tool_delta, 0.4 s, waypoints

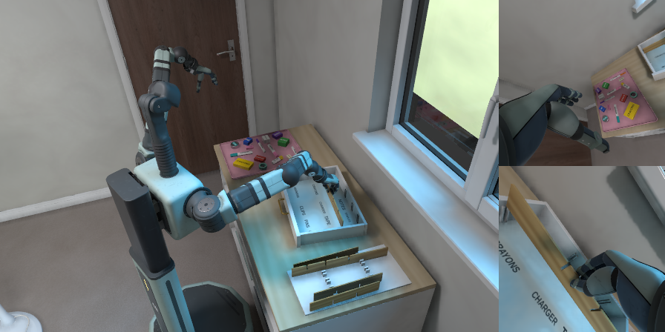R 256 1190 1343, 2 100 5, 96 -3 29, 0, tips 13 34 104, 18 47 105, 3 45 105, -11 42 102. L -259 774 1627, 0 100 0, -77 0 -64, 81, tips 13 10 103, 18 -89 104, 3 -89 105, -11 -90 102. Base. Camera 2025, -5 60 79, 100 9 0

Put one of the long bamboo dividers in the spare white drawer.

R501500510500497500500t499509497i499494498m500498499r500499499 L501500500500500500500 B500500500
